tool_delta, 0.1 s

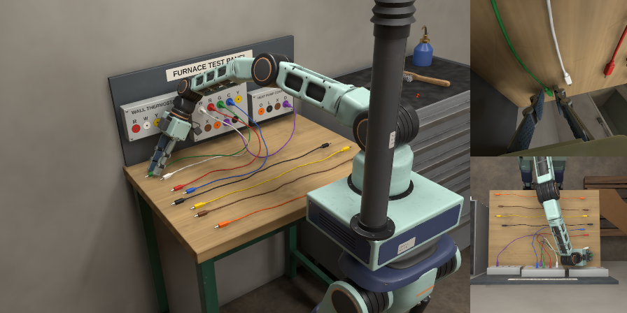R -310 760 1341, -48 82 -32, 55 0 -83, 25. Base. Camera 785, -3 48 88, 100 6 0

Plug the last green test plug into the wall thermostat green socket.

R502500502500500500490 B500500500
